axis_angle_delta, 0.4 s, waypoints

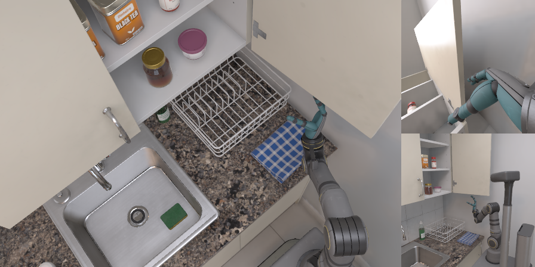R 409 -192 1373, 64 35 68, -3 -88 48, 81, tips 13 -8 104, 18 85 105, 4 86 106. Camera 125 277 2341, 38 -20 -91, -63 -77 -9

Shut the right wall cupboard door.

position: -1.0 -2.4 4.9; rotation: -0.01 -0.95 0.32 6.6; gripper: 8.0; thumb: 0.0 0.0 0.0; index: 0.0 0.1 0.0; middle: 0.0 0.0 0.0
